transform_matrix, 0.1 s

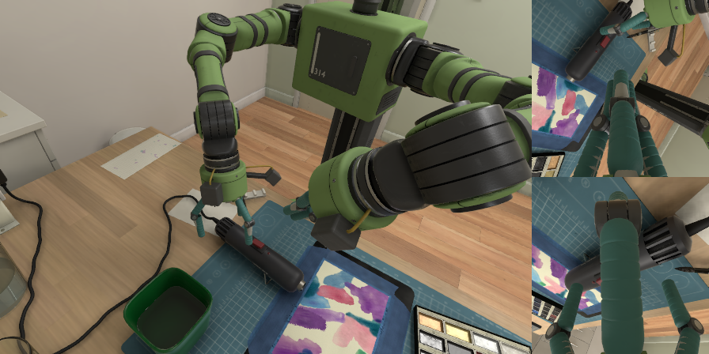R 562 95 78, 9 26 -96, -3 -96 -27, 102. L 558 231 249, -8 -60 -80, -11 -79 60, 2. Camera 801 376 544, -58 -49 -65, -69 71 8
right matrix: 0.995 -0.034 0.094 0.562 -0.058 -0.963 0.264 0.095 0.081 -0.268 -0.960 0.078; gripper: 0.102
left matrix: 0.991 -0.107 -0.082 0.558 -0.135 -0.790 -0.599 0.231 -0.001 0.604 -0.797 0.249; gripper: 0.002

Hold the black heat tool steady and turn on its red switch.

right matrix: 0.994 -0.043 0.096 0.562 -0.067 -0.963 0.263 0.095 0.081 -0.268 -0.960 0.078
left matrix: 0.993 -0.082 -0.087 0.559 -0.117 -0.795 -0.595 0.231 -0.020 0.600 -0.799 0.248; gripper: 0.000
